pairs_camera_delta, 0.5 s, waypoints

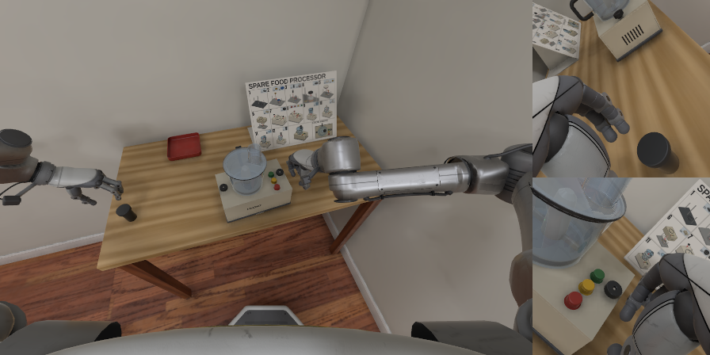R 102 7 674, 0 62 79, -48 -69 54, 15, tips 16 29 122, 18 73 124, 7 47 80, -11 44 71. L -527 70 666, 1 62 79, -91 33 -24, 57, tips 13 -14 134, 26 -87 135, 7 -88 136, -11 -43 71. Base. Head 0 52. Camera 688, 0 -62 -79

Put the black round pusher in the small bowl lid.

R: position x=+0 y=+0 z=+0 rotation rx=+0.0 ry=-0.1 rz=+0.1 grip=-1 thumb thumb_x=+0 thumb_y=+0 thumb_z=+0 index index_x=+0 index_y=+0 index_z=+0 middle middle_x=+0 middle_y=+0 middle_z=+0 ring ring_x=+0 ring_y=+0 ring_z=+0 | L: position x=+31 y=+36 z=+33 grip=-1 thumb thumb_x=+0 thumb_y=+0 thumb_z=+0 index index_x=+0 index_y=+0 index_z=+0 middle middle_x=+0 middle_y=+0 middle_z=+0 ring ring_x=+0 ring_y=+0 ring_z=+0
